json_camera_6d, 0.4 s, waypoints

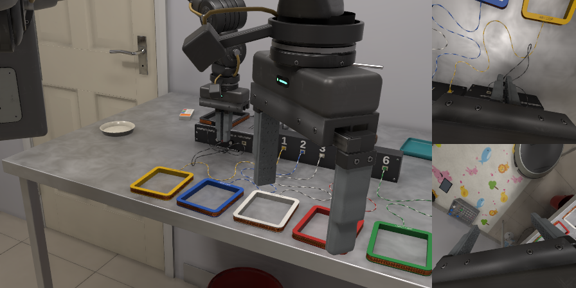R 71 49 383, -2 93 37, -38 -35 86, 110. L 19 -20 1078, -1 93 37, -88 -19 45, 6. Base. Camera 444, 1 -93 -37
{"right": {"position": [0.071, 0.049, 0.383], "rotation": [-0.926, 0.124, -0.357, -0.377, -0.347, 0.859], "gripper": 0.110}, "left": {"position": [0.019, -0.020, 1.078], "rotation": [-0.484, 0.315, -0.817, -0.875, -0.190, 0.445], "gripper": 0.006}, "base": [0.000, 0.000, 0.000]}

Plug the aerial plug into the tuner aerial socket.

{"right": {"position": [0.071, 0.049, 0.383], "rotation": [-0.926, 0.123, -0.357, -0.378, -0.348, 0.858], "gripper": 0.110}, "left": {"position": [0.050, -0.002, 1.094], "rotation": [-0.484, 0.318, -0.815, -0.875, -0.186, 0.447], "gripper": 0.000}, "base": [0.000, 0.000, 0.000]}
